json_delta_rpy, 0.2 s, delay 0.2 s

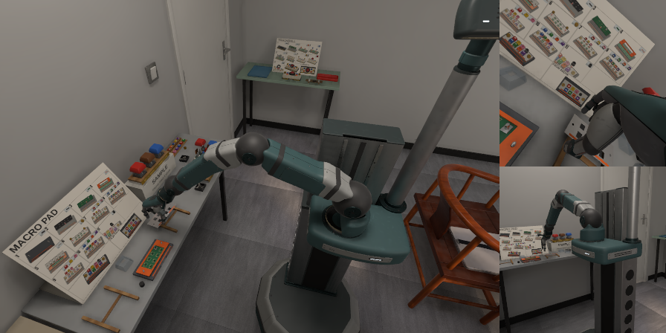R 96 -717 821, 10 -3 -100, -10 -99 2, 41, tips 15 9 124, 15 85 126, 6 44 74. Base. Camera 653 -178 1691, -73 -18 -65, -24 97 1

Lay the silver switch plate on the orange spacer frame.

{"arm": {"position": {"x": -20.0, "y": -5.7, "z": 0.5}, "rotation": {"roll": -0.1, "pitch": 0.9, "yaw": -0.5}}}
